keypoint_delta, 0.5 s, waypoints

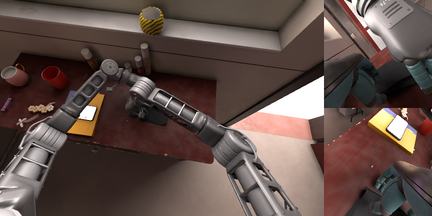R -103 665 231, 33 94 -6, -93 34 16, 33, tips 15 23 124, 21 71 126, 4 70 125, -12 71 122. L -70 660 335, 34 94 -6, -92 35 17, 32, tips 15 -23 124, 21 -70 125, 4 -70 126, -12 -71 122. Camera 1450, 0 93 36, 100 0 0

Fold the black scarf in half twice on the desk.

R511462498492504498500500499t500500500i500499500m500501500r500500500 L486466499491503501500501502t500500500i500499501m500500500r499501500
